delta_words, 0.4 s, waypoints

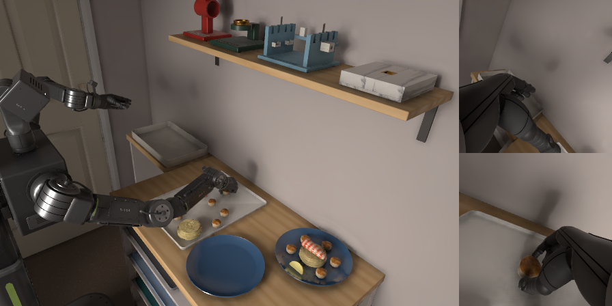R 10 881 1218, -12 93 35, 86 -9 51, 24, tips 13 13 105, 13 62 105, 5 37 63, -8 34 56, -18 33 50. L -411 508 1287, 93 36 8, 13 -11 -99, 81, tips 13 10 103, 18 -89 104, 3 -89 105, -11 -90 102, -24 -88 86. Base. Camera 903, 1 49 87, 100 -3 0

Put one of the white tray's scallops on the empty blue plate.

R right 0 close 4t500503500i500496500m500500500r500500500l501500500 L right 0
